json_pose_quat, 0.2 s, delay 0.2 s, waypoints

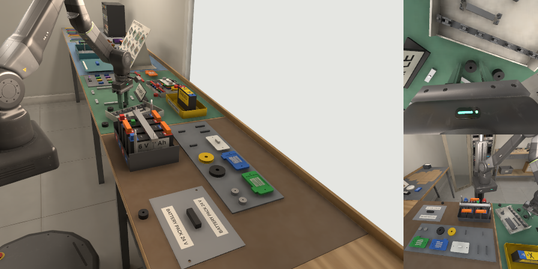R 572 192 864, 0 0 -100, -86 -50 0, 39. Base. Camera -27 -1010 1433, 60 64 -48, 75 -66 8
{"arm": {"position": [0.572, 0.192, 0.864], "rotation": [0.001, -0.867, 0.499, 0.000], "gripper": 0.039}, "base": [0.000, 0.000, 0.000]}

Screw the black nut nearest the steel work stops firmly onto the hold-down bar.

{"arm": {"rotation": [0.000, -0.866, 0.500, -0.001], "gripper": 0.000}}
